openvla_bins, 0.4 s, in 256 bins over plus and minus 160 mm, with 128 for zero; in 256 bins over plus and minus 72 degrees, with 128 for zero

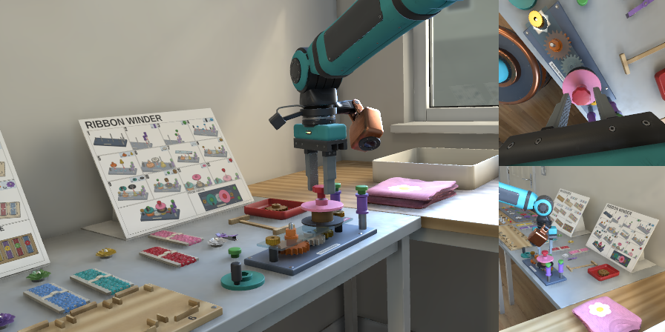R 139 39 1005, 6 99 14, -48 -10 87, 43. Camera 311, -6 -99 -15

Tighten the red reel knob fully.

128 128 128 123 46 116 99
